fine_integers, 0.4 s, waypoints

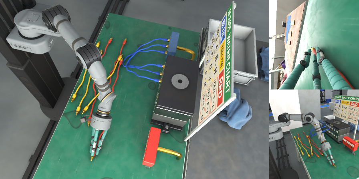R 524 -483 22, -2 -82 -57, -85 31 -41, 21. Base. Camera 717 -647 1081, -6 48 -88, 97 23 6
52372,-48282,2161,11815,-21271,10915,2077,0,0,0

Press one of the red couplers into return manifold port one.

52845,-48876,5281,12343,-21168,11065,966,3,0,2
